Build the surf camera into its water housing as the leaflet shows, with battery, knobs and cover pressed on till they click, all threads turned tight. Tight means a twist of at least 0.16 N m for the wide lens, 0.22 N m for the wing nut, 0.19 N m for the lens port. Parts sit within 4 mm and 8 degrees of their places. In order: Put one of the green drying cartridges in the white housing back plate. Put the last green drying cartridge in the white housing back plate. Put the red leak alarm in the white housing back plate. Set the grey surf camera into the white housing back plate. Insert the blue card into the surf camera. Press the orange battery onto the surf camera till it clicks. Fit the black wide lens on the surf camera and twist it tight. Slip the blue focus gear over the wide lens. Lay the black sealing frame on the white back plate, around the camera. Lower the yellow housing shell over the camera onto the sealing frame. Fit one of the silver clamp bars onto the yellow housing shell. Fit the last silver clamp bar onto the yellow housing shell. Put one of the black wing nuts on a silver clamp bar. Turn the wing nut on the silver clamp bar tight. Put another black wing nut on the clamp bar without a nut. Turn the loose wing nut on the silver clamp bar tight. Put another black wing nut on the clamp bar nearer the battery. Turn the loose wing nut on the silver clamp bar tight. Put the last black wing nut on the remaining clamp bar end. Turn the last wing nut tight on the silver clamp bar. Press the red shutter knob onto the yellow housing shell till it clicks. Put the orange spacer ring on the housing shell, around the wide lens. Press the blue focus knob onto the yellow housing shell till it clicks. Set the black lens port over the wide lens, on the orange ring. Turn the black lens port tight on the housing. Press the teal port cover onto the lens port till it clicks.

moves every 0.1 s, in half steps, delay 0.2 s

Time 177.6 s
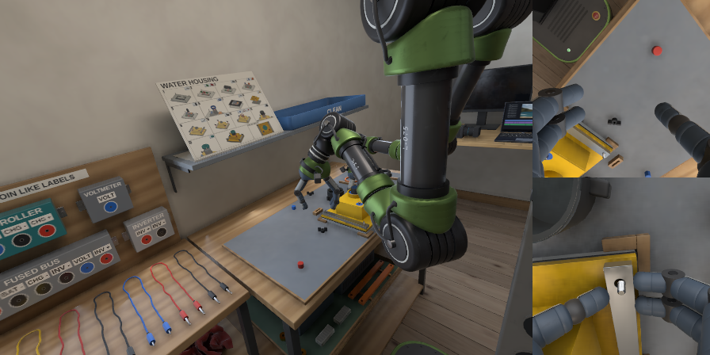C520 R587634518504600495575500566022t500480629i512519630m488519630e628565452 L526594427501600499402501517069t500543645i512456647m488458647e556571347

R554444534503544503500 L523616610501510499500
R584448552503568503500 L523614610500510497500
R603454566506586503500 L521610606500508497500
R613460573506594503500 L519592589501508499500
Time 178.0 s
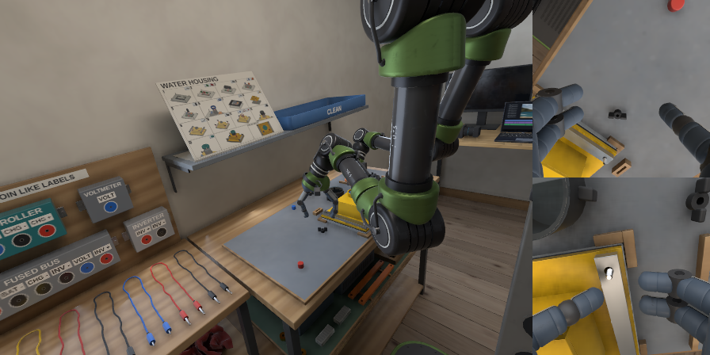C520 R592627522503600496584500555030t500476629i512523630m488522630e631566451 L529612445502600499403502522071t500545645i512456647m488457647e555570359

R612464572507594501500 L513572569503506497500
R595470561506580500500 L509544540
R574476545506562500500 L504522518
R544484527504538499500 L501506504
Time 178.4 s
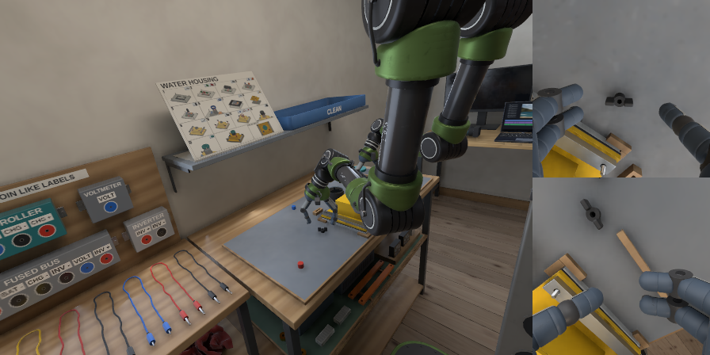C520 R609620534499600498600501508030t500476629i512523630m488522630e636567450 L532627459503600498404503526071t500545645i512456647m488457647e554569370

R523492511
R508496503501508499500
hold
hold
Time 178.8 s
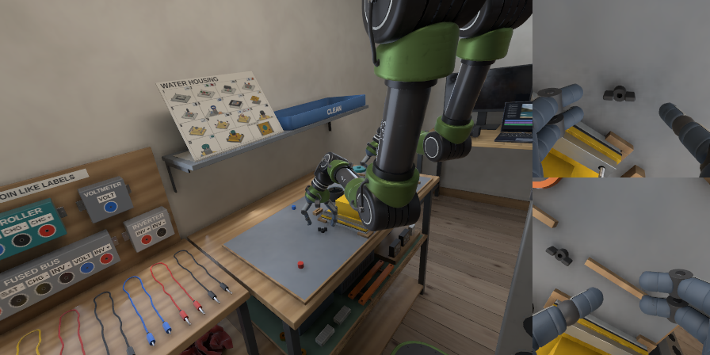C520 R616618539499600500599501486030t500476629i512523630m488522630e637567450 L532629461504600499404504527071t500545645i512456647m488457647e554568371

hold
hold
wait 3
L496510499499496501500t500495500i500505500m500505500
L493522499499492501500
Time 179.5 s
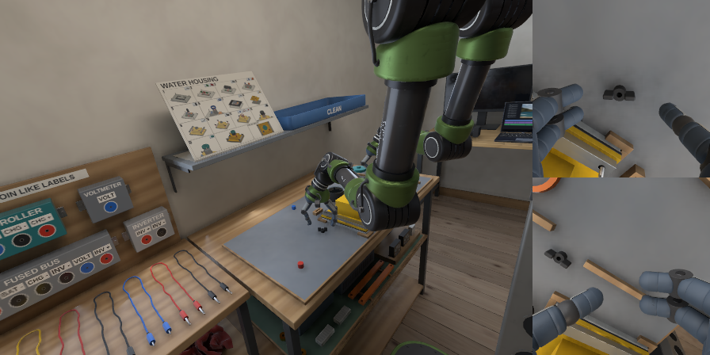C520 R617618539500600500599500485030t500476629i512523630m488522630e637567450 L532629461504600499404504527071t500545645i512456647m488457647e554568371

L492530500t500495500m500505500
L493534499500494500500t500495500i500505500m500505500
L496532499t500495500i500505500m500505500
L499528499t500495500i500505500m500505500
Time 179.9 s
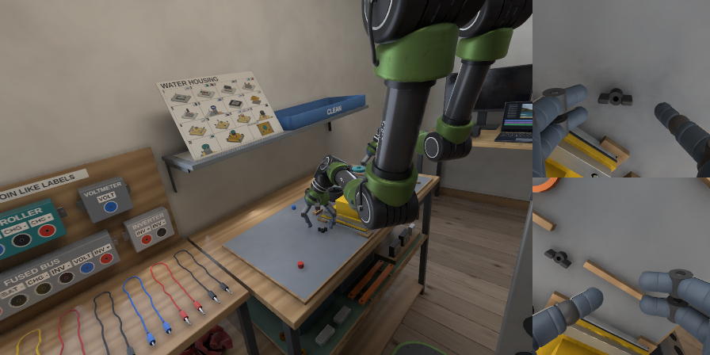C520 R617618539500600500599500485030t500476629i512523630m488522630e637567450 L531633461503600498403504523060t500539645i512461647m488462647e554568372

L500518497t500495500i500505500m500505500
Lt500495500i500505500m500505500
Lt500495500i500506500m500505500
L500500497t500495500i500506500m500505500
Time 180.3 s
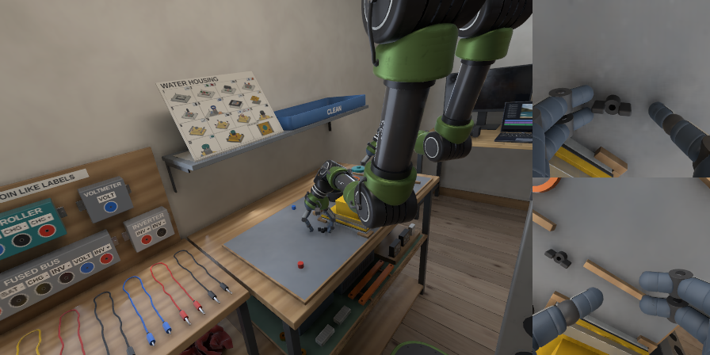C520 R617618539500600500599500485030t500476629i512523630m488522630e637567450 L531637461503600499403504522049t500533645i512467647m488468647e554568373

Lt500495500i500506500m500505500
Lt500495500i500506500m500505500
Lt500495500i500506500m500505500
Lt500495500i500506500m500505500
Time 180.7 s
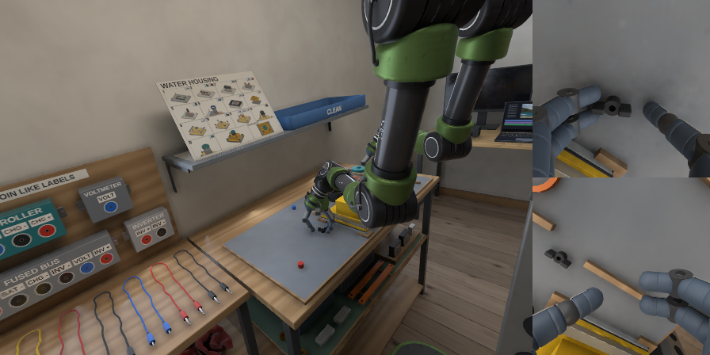C520 R617618539500600500599500485030t500476629i512523630m488522630e637567450 L531637461503600499403503522037t500528645i512474647m488473647e554568373

Lt500495500i500506500m500505500
Lt500495500i500506500m500505500
Lt500495500i500506500m500505500
Lt500495500i500506500m500505500
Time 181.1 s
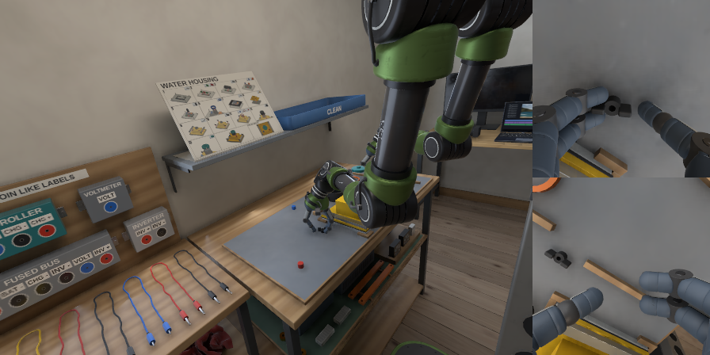C520 R617618539500600500599500485030t500476629i512523630m488522630e637567450 L531637461503600499403503522026t500523646i512481647m488479647e554568373

Lt500495500i500506500m500505500
Lt500495500i500506500m500505500
Lt500499500i500507500m500501500
Lt500500499i500507499
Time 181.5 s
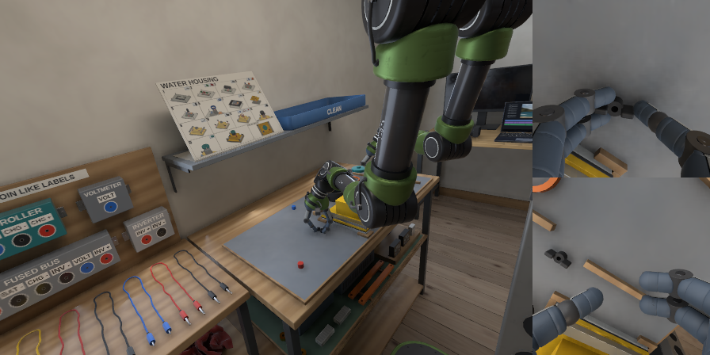C520 R617618539500600500599500485030t500476629i512523630m488522630e637567450 L531637461503600499403503522017t500520646i512487647m488483647e554568373

Li500508499
Lt500491497i500505497m500507497
Lt500486495i500507496m500510496
Lt500485495i500507496m500510497
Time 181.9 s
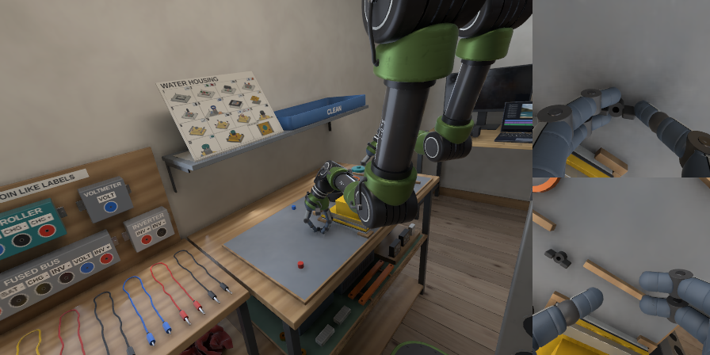C520 R617618539500600500599500485030t500476629i512523630m488522630e637567450 L531637461503600499403503523015t500521645i512491648m488484647e554568373

Lt500487496
Li500509496m500511496
Rt500491501i500509501m500509501 L500494497
Rt500483511i500517511m500518511 L500488497t500488496m500512496
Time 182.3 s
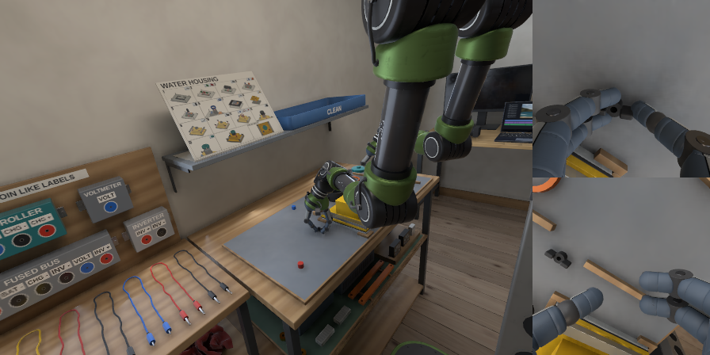C520 R617618539500600500599500485030t500476629i512523630m488522630e637567450 L531637461503600499403504522013t500518645i512491647m488484647e554568373

Rt500477516i500519515m500520515 L506470508500510500500i500510496
Rt500476513i500526513m500527513 L514448523500526500500
Rt500479506i500524506m500524506 L528430548499552499500t500486495i500511495
Rt500483502i500517502m500517502 L541424569499576496500
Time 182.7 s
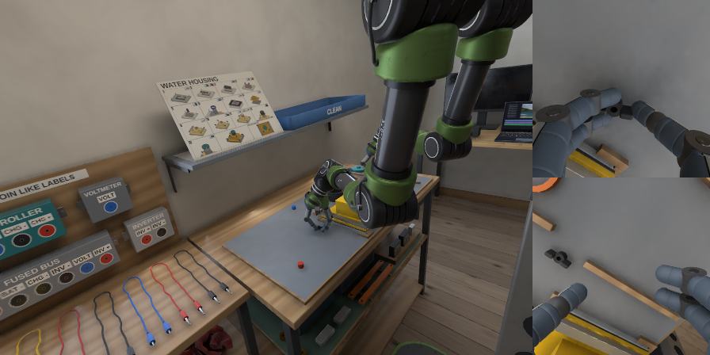C520 R617618539500600500599500485077t500452644i512546645m488546644e637567450 L532633463503600498404504527013t500518645i512491647m488485647e554568373

L551434585499594496500
Rt500495500 L554454590499600496500m500512495
L548472585497592497500t500486494m500513495
Ri500501500 L540486571499578499500t500484494i500513495m500514495
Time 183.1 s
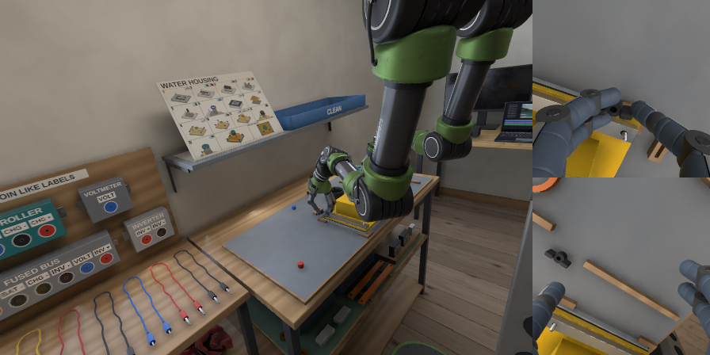C520 R617618539500600500599500485110t500436646i512562647m488562647e637567450 L539623475504600495426506567012t500517645i512491647m488484647e554566379

L528494548499554499500i500513494
L517498525501532499500
hold
hold
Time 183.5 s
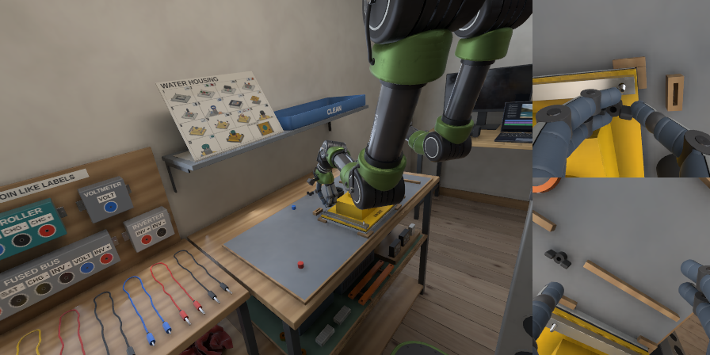C520 R617618539500600500599500485110t500436645i512563647m488563647e637567450 L544621485503600492454508588012t500517645i512491647m488485647e554563387

hold
hold
hold
L496502496
L492504494
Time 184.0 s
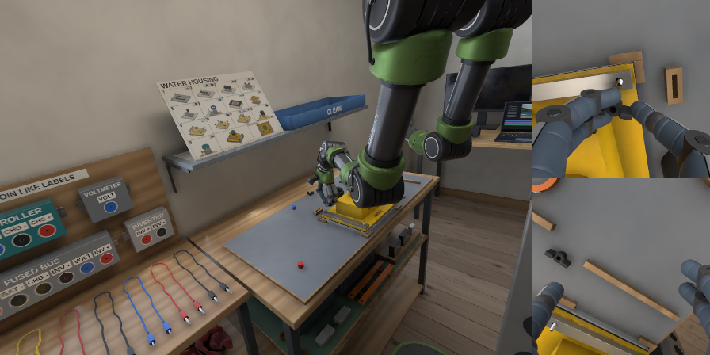C520 R617618539500600500599500485110t500436645i512563647m488563647e637567450 L545621485503600493456507589012t500517645i512491647m488485647e554563387

L490506493
L489506492501500501500
L487506493
L487508493
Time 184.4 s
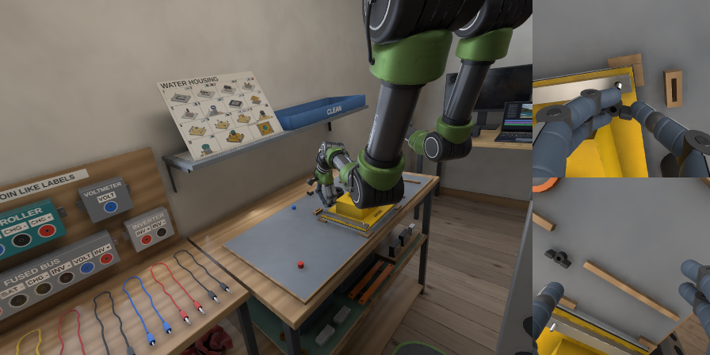C520 R617618539500600500599500485110t500436645i512563647m488563647e637567450 L543622485503600493456507589012t500517645i512491647m488485647e554564386

L489508494501500501500
L490508493
L492508494
L494510494
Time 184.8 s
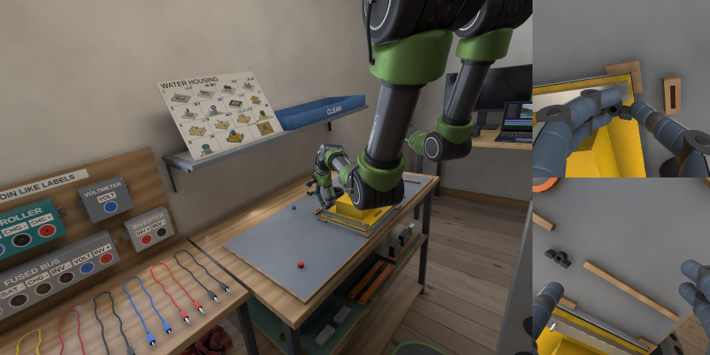C520 R617618539500600500599500485110t500436645i512563647m488563647e637567450 L542624484502600494456506589012t500517645i512491647m488485647e554564385

L497510497
L500510497
L500508497
L500510497
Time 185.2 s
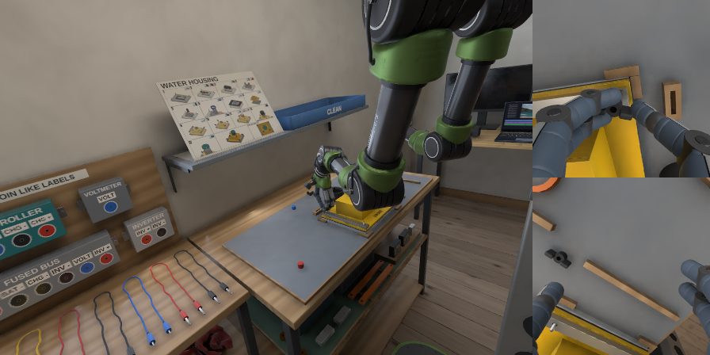C520 R617618539500600500599500485110t500436645i512563647m488563647e637567450 L541625484502600494456506589012t500517645i512491647m488485647e553564385

L500508497
L500506497
hold
hold
